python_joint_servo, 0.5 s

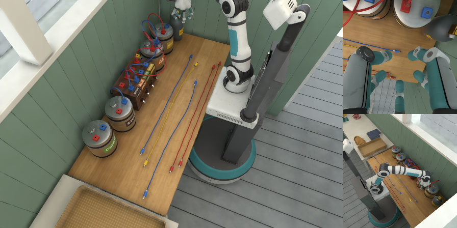R joints 35 18 89 0 68 95, 525 -323 359, 7 -4 -100, -64 -76 -1, 57, tips 0 -36 147, 34 -11 147, 21 30 147, -22 29 147, -35 -11 147. Torso joints 667. Base. Camera 66 958 1395, 20 -47 -86, -92 -38 0
arm.servo_j([0.609, 0.323, 1.558, 0.003, 1.182, 1.661])
arm.gripper.move(0.057)
arm.move_thumb(0.000, -0.036, 0.147)
arm.move_index(0.034, -0.011, 0.147)
arm.move_middle(0.021, 0.030, 0.147)
arm.move_ring(-0.022, 0.029, 0.147)
arm.move_little(-0.035, -0.011, 0.147)
torso.move(0.667)
base.move(0.000, 0.000, 0.000)

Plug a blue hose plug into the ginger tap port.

arm.servo_j([0.755, 0.212, 1.959, 0.008, 0.922, 2.045])
arm.gripper.move(0.058)
arm.move_index(0.035, -0.011, 0.147)
arm.move_ring(-0.022, 0.030, 0.147)
